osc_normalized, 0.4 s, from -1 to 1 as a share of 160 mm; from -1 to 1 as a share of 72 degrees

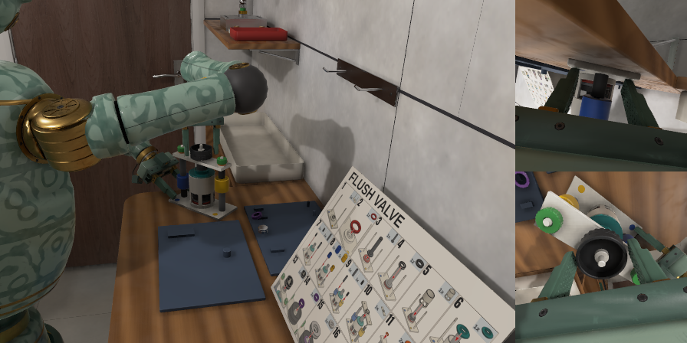R 485 -217 166, 0 0 -100, -66 75 0, 65. L 494 -135 22, -9 -86 -51, 99 -10 0, 55. Base. Camera -426 -845 594, 82 41 -40, 46 -89 3

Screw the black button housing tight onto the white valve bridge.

[0.001, -0.001, 0.002, 0.002, -0.001, 0.613, -0.18, 0.000, 0.000, 0.000, 0.000, 0.000, 0.000, 0.00, 0.000, 0.000, 0.000]
